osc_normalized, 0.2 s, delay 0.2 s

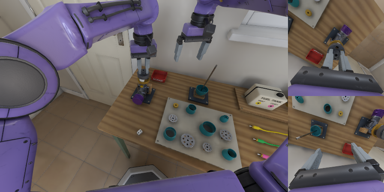R 525 -251 211, 0 0 -100, 0 100 0, 94. L 519 -54 165, 0 0 -100, 0 100 0, 21. Base. Head -7 50. Camera 128 -10 454, 64 -8 -77, -12 -99 0

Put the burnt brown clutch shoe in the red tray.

[-0.004, 0.117, 0.003, 0.000, -0.001, 0.269, -1.00, 0.039, 0.214, 0.085, 0.000, 0.000, 0.000, 1.00, 0.000, 0.000, 0.000, 0.000, 0.000]
